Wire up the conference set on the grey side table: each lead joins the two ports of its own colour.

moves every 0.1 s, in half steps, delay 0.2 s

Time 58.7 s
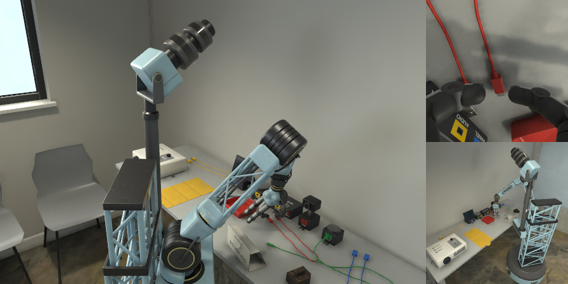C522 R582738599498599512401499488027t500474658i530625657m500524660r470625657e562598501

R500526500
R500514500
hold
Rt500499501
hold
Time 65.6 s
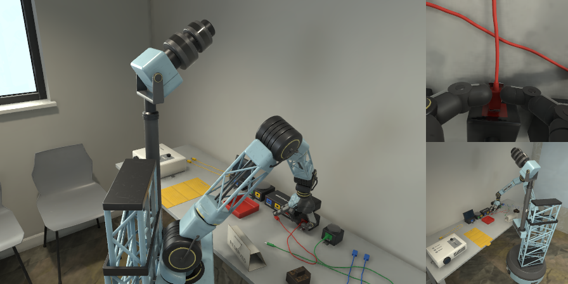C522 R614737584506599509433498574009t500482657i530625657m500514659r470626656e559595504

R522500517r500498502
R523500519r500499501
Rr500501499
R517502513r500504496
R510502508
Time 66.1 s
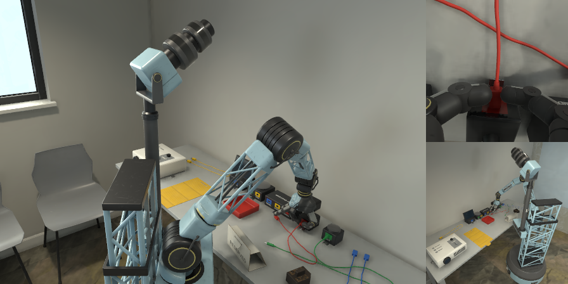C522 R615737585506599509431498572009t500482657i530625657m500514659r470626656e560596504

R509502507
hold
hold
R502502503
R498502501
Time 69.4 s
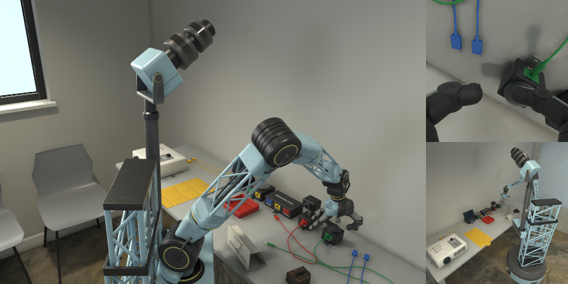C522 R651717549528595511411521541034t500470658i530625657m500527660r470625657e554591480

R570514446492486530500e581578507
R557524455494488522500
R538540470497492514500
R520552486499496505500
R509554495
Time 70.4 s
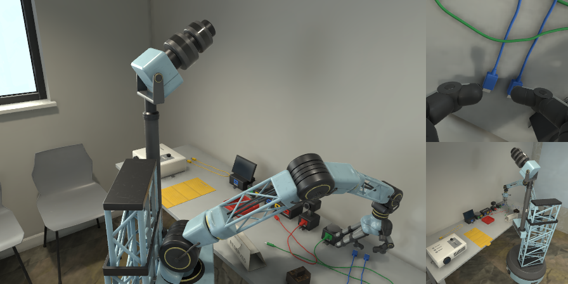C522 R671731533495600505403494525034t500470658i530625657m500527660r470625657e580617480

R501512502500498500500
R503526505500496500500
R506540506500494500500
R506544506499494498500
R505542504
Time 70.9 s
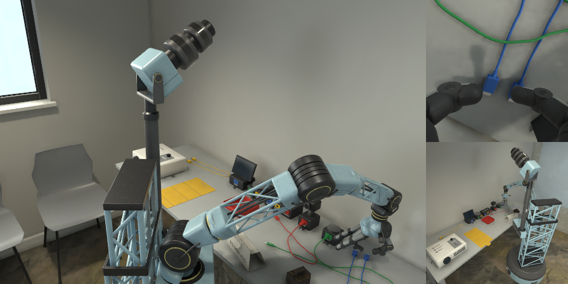C522 R672734534495600505403494523034t500470658i530625657m500527660r470625657e581618480

R503536505500498500500
R501530502
R500522500
R500512500
hold
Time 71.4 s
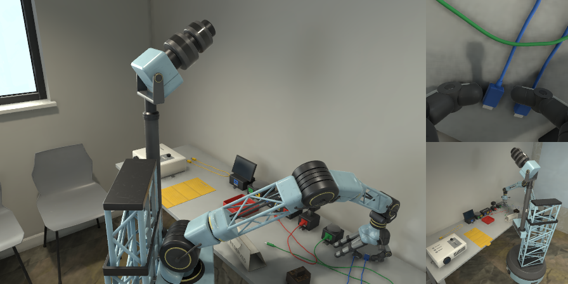C522 R673744535495600504402494521034t500470658i530625657m500527660r470625657e585623481

R500504500t500500501
hold
hold
R498506501
R498508501
Rt500499502
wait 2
R498508501t500502501m500497500
R498510501t500504501m500495500
R498508501
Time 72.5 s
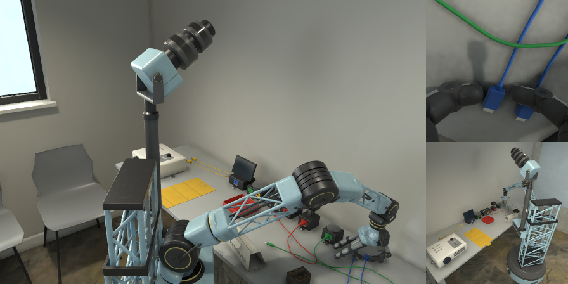C522 R673745535496600504402495521033t500471657i530625657m500527660r470625657e585624481

Rm500495500
Rt500502501m500495500
Rt500502501m500495500
Rt500503501m500495500
Rt500503501m500495500
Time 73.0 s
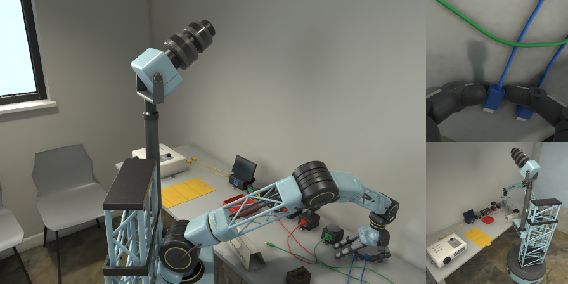C522 R673745535496600504402496521022t500475657i530625657m500520660r470625657e585624481

Rt500502500i500499501m500495498
R497510499t500509496i500495505m500483490r500496503
Rt500516491i500493506m500473481r500493506
Rt500518490i500493506m500471480r500493506
Rt500519491i500490508m500471481r500492506
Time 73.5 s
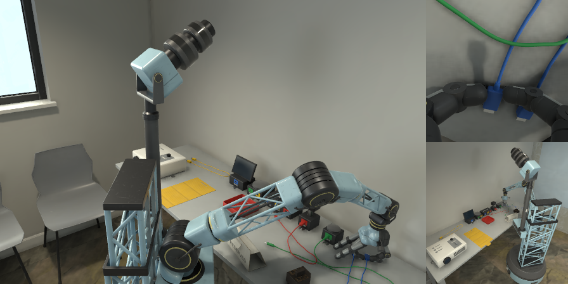C522 R673745535496600504402495521016t500477656i530623659m500516659r470623659e585624481

Ri500493505r500492506
R498506501t500519491i500493505r500492506
Ri500493505r500492505
Ri500505496r500504497
Ri500514488r500516486
Ri500516485r500517486
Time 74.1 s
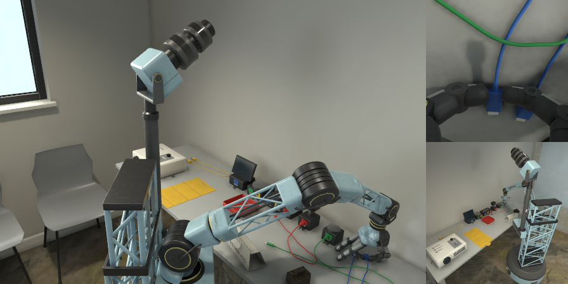C522 R673745535495600504402494521013t500478656i530614666m500515659r470612667e586624481

Ri500513487m500470480r500515487
Ri500503497r500504496
Ri500500501r500498502
Ri500499501
hold
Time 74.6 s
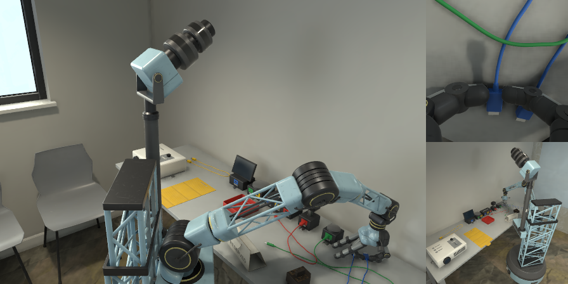C522 R673745535496600504402495521013t500479656i530626656m500515659r470629653e585624481

hold
hold
R500482500
R497454499500500500500
R491422501501502495500
R481410500503506489500
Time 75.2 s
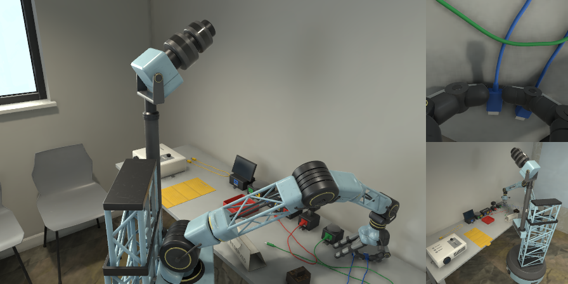C522 R673743535496600504402495521013t500479656i530625657m500515659r470625657e585624481

R463426501502506485500
R448452503502506480500
R430476504505506476500e418416484
R419486504506508471500e408414487
R411492504508508470500e400414504
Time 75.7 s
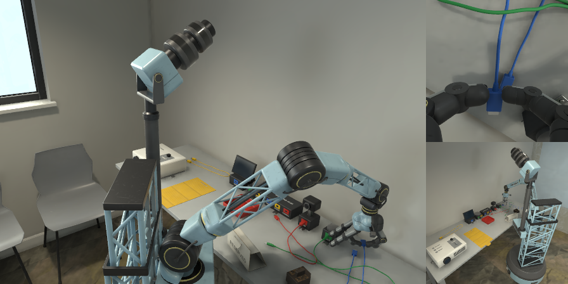C522 R665726535509599506403507525013t500479656i530625657m500515659r470625657e572607479

R406494507509508472500e398420517
R404496506509508472500e400430520
R395500507509510476500
R386500512510510482500
R382500521512510493500
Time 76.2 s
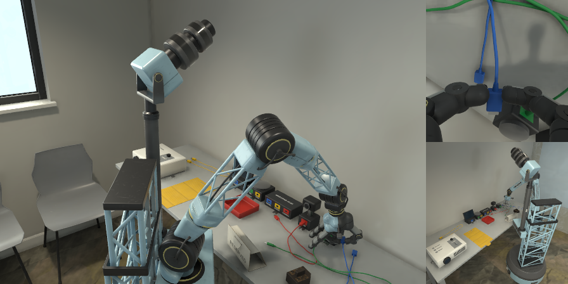C522 R642724536535593511411530534013t500479656i530625657m500515659r470625657e547586480

R385500526511512503500
R390500538511512507500
R393500550510510508500
R398500559511510510500
R404502566512510512500
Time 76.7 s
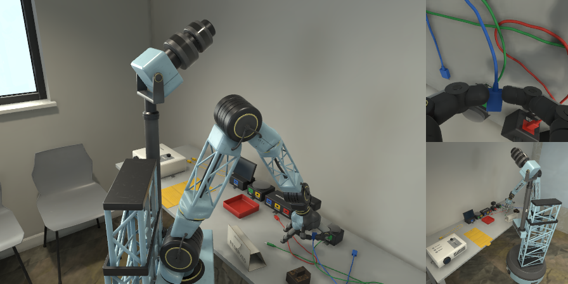C522 R613724543540590517416529546013t500479656i530625657m500515659r470625656e523574490

R410502575513510511500
R413502580514510512500
R416502585514510512500
R418502586513510513500
R421502589509510515500
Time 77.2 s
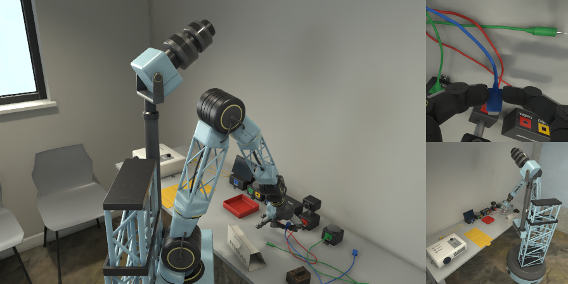C522 R588724561534591523419517556013t500479656i530625657m500515659r470625656e511571496

R423502590507510519500
R431502592501508525500
R437500593494508529500
R449500598489508532500
R462500600486506532500
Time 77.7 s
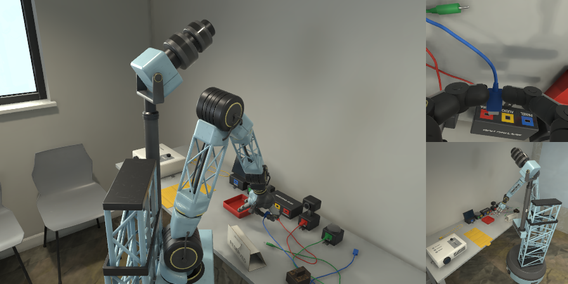C522 R569724583522594524423502564013t500479656i530625657m500515659r470625656e510571502

R483500601482506529500
R498500602482506525500
R506504592485506518500
R511512577489504513500
R524526560493504509500
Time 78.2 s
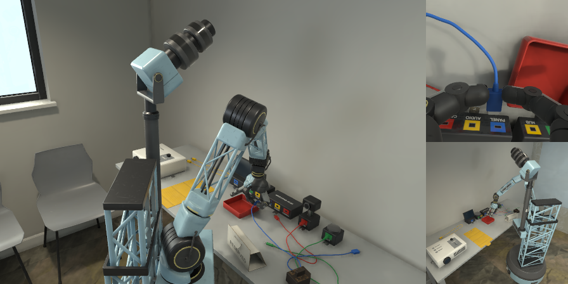C522 R562724608500600509428494570013t500479656i530625657m500515659r470625656e531580515

R536538548
R540538536498502501500
R533528527
R521514515502500499500
R508504505
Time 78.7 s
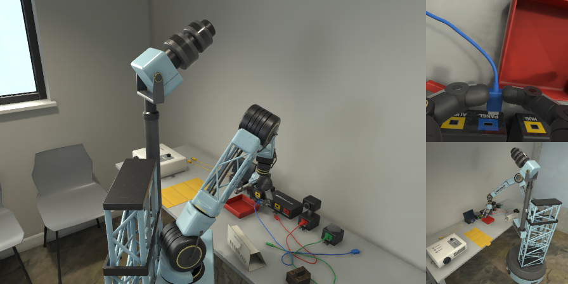C522 R569732622495600504431494572013t500479656i530625657m500515659r470625656e546592529

hold
R500500500
hold
hold
hold
hold
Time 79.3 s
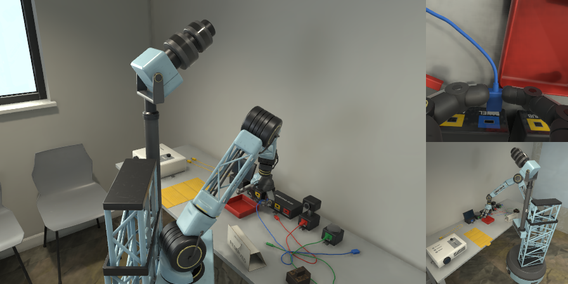C522 R570733623495600505431493572013t500479656i530625657m500515659r470625656e548595530

R510510506
R520520514
R528524520499500498500
R527518519
R523508514
R515502510500500500500
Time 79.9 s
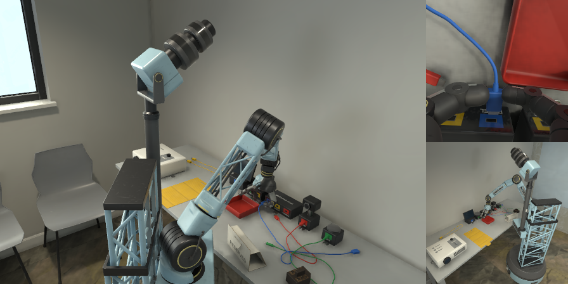C522 R574737626496600504430494572013t500479656i530625657m500515659r470625656e551598533

R509498507
R506500506
hold
R504500502
hold
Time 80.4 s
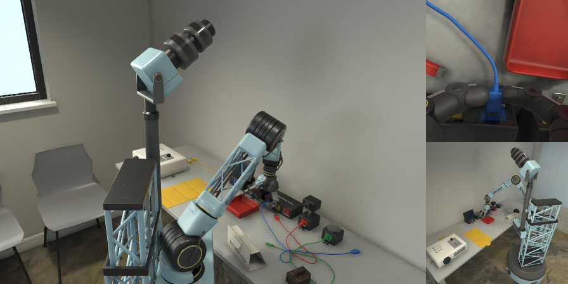C522 R578737628496600504430494572013t500479656i530625657m500515659r470625656e553601535

hold
R508498505
R512498509
R513500511
R516500511
R517500513
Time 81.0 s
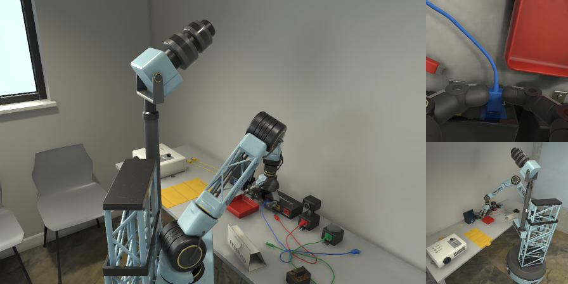C522 R578737629496600504430494572013t500479656i530625657m500515659r470625656e553601536

R521498515e515516502
Rr500503497
Rr500505494
R512500509r500506494
R508500505r500506494
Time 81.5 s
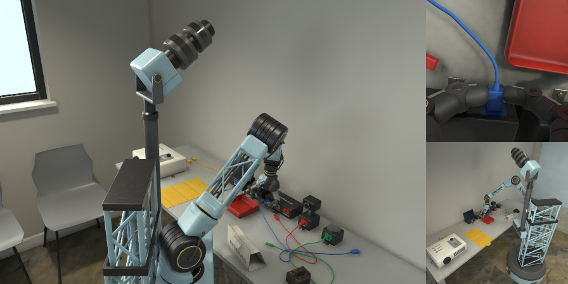C522 R579737630496600504430494571013t500479656i530625657m500516660r470625656e555603536

R507500503
hold
Rr500493506
Rr500490509
R507500503r500487512
R503500501r500488510
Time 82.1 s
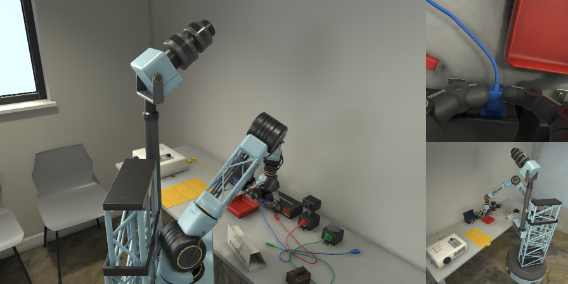C522 R579737629496600504430494571013t500479656i530625657m500515660r470629652e554602536

R498500497
Rr500494505
hold
hold
R501500497t500509495m500483491r500503497
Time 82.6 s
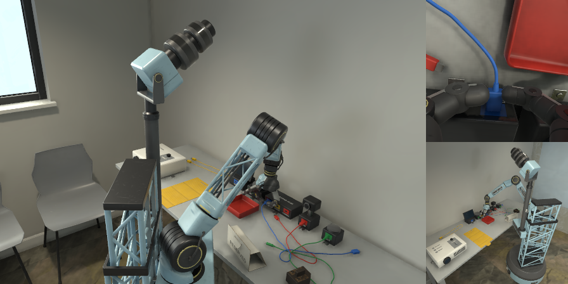C522 R579737629496600505430494571013t500479657i530625657m500515660r470618663e554602535

R501498497t500499500m500499500r500501499
Rm500500501r500500499
R499494498t500499500m500500499r500499501
R494484494t500499500m500500499
R488470491502500499500m500500499r500499501
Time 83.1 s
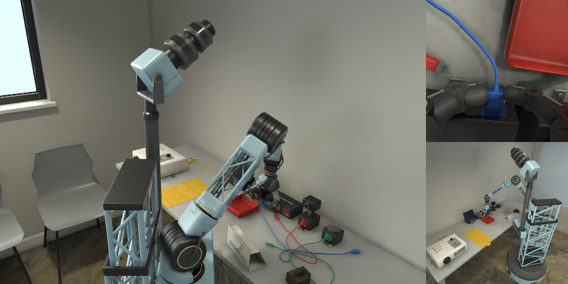C522 R579737629496600504430494571016t500477657i530625657m500517661r470619662e554602535

R481448483508500493500t500495500m500504499r500499500
R474434480515502486500t500492501m500510500r500503497
R470430476524502478500m500510500r500506495e427424429
R471436475529500474500t500496501r500506495e427430420
R478450478524500478500r500504497e434446437
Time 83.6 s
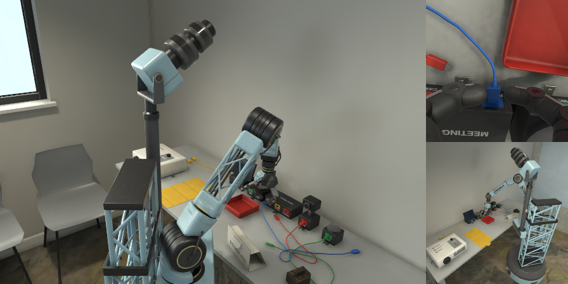C522 R575728626500600509430494571023t500474657i530625657m500520660r470618662e547593529

R483462487517500485500e444462461
R490480494
R496492498
R500498500500500500500t500501500
hold
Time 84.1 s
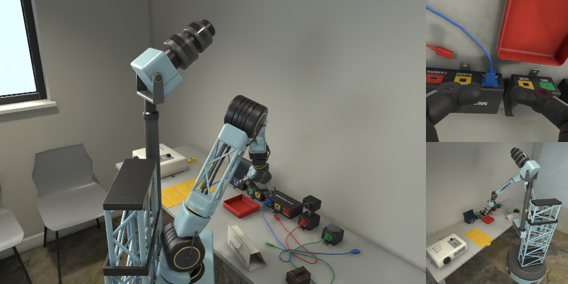C522 R570716623516595527429492570034t500470658i530625657m500527660r470624657e532581515

hold
R500496500
R500486500e500486500
R500472500r500501499e501472502
R502462499e503460501
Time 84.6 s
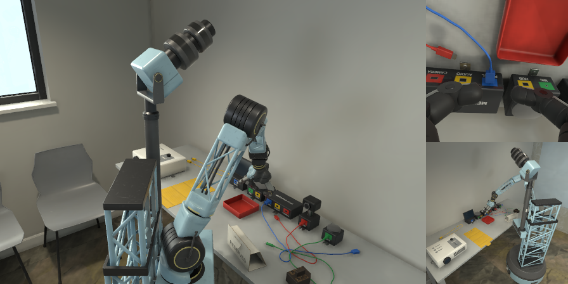C522 R570715623516595527429492570034t500470658i530625657m500527660r470624657e532581515

R502456499e502456499
R500446500e498452497
R500444500e495452496
R500450500e496454498
R500456500e499456498
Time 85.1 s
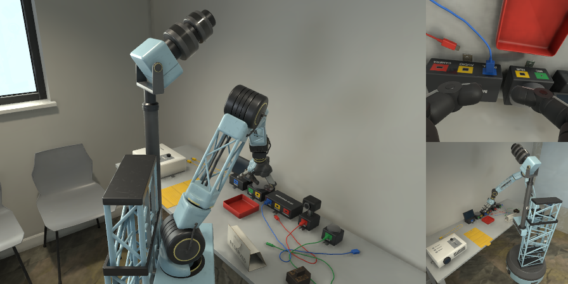C522 R570705623516595527429492570034t500470658i530625657m500527660r470625657e531571515

R500460500e502458499
R499458498e502458499
R499458498e500456500
R500456500e500454500
R500454500e500454500
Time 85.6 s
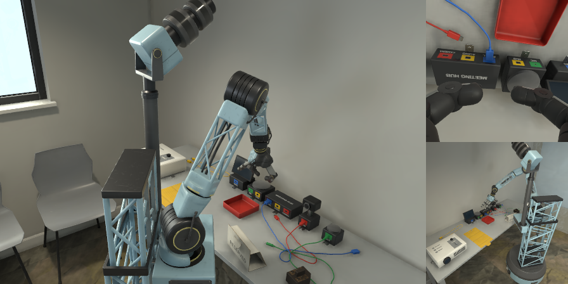C522 R570694623516595527429492570034t500470658i530625657m500527660r470625656e531560515

R502454499e499454498
R499456498e500456500
R500458500e500456500
R500456500e500456500
R500456500e500456500
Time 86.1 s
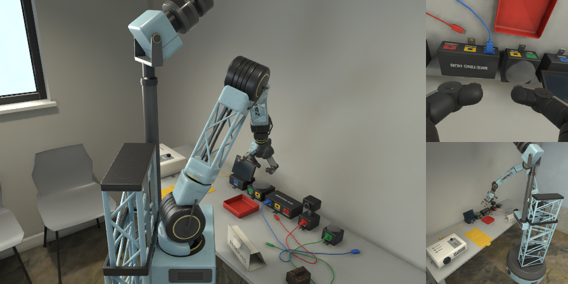C522 R570682623516595527429492570034t500470658i530625657m500527660r470625656e531548514

R500456500e500456500
R500456500e500456500
R500458500e502456499
R499458498e502456499
R500458500e500456500
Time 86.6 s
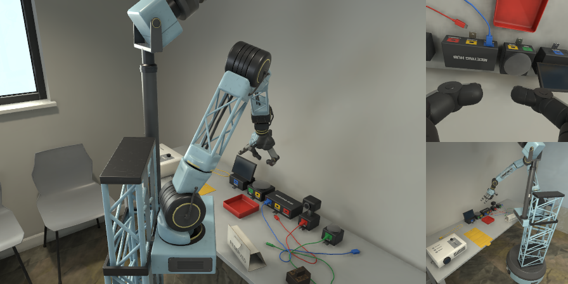C522 R570671623516595527429492570034t500470658i530625657m500527660r470625656e531537515

R500462500e502458503
R500472500e505464504
R502486499e504478502
hold
hold
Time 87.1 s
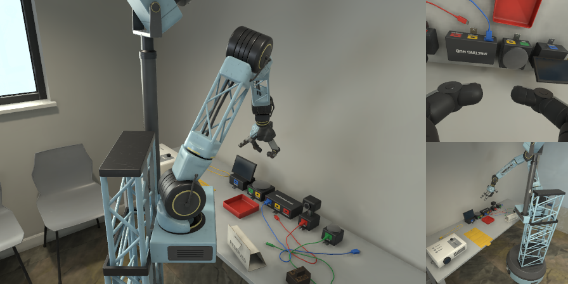C522 R570661623516595526429492570034t500470658i530625657m500527660r470625656e532527515

hold
hold
hold
B500500501
B498500506
B495500514
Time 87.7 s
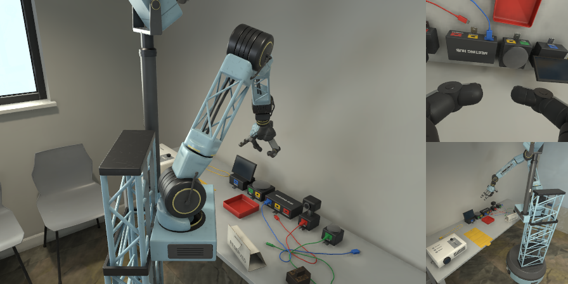C522 R571661623516595527429492570034t500470658i530625657m500527660r470625656e532526515

B492500523
R496498500 B490500531
B487500538
B485499545
R497498502 B483499552
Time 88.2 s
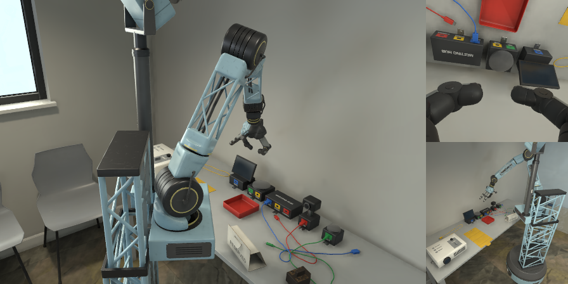C522 R557661630514595528425492565034t500470658i530625657m500527660r470625656e528526519

B481499558
B478499563
B476499569
B475498574
R497500499 B474498577
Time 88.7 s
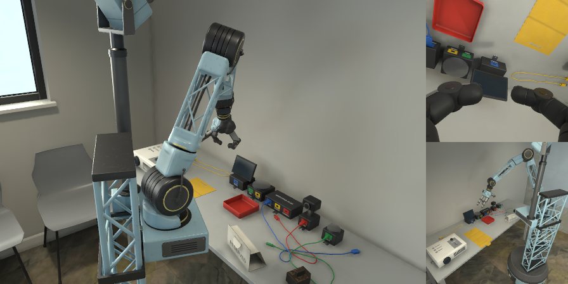C522 R518661644508595530413492549034t500470658i530625657m500527660r470625656e512526529

B473498579
B472498581
B472498584
B471498584
B471498584
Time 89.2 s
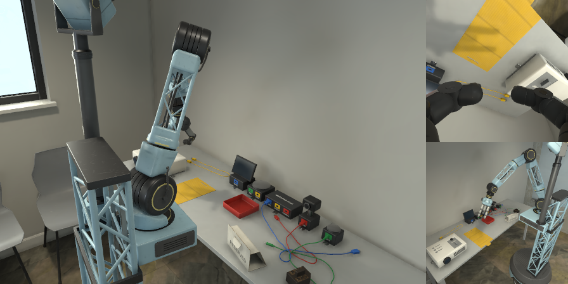C522 R459661650500595531403492523034t500470658i530625657m500527660r470625656e486526538

B472498583
B473498581
B473498578
B474498575
B476498571
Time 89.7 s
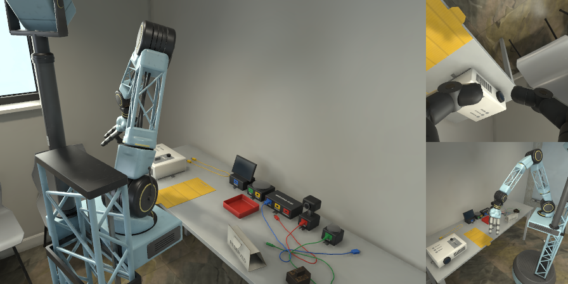C522 R399661639491595530400493494034t500470658i530625657m500527660r470625656e456526540

B478498566
B479498560
B481498554
R502498499 B483499548
B486499541
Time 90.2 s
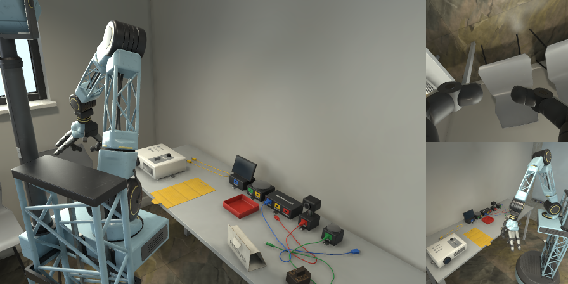C522 R353661617484595527405493470034t500470658i530625657m500527660r470625656e432526534

R504500502 B489499534
B491499527
R504500502 B494499519
B496499511
B501499503
